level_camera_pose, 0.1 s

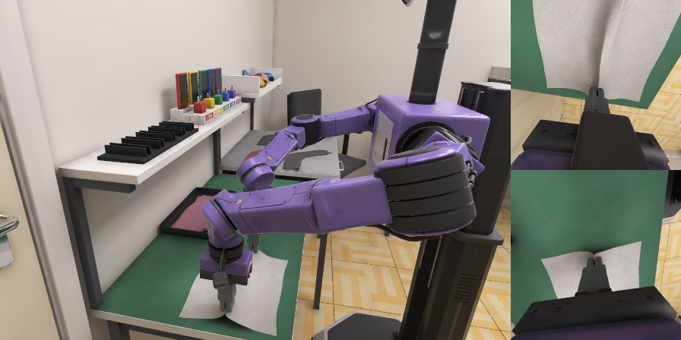R 5 492 717, 0 100 0, 98 0 -21, 2. L -50 492 514, 0 100 0, 98 0 -21, 2. Base. Camera 1254, 1 35 94, 100 -2 0
R501623429500600500598500479002 L487623379500600500598500479002 B500500500

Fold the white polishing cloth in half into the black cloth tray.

R501617430496600501598504479000 L488617379498600501598503479000
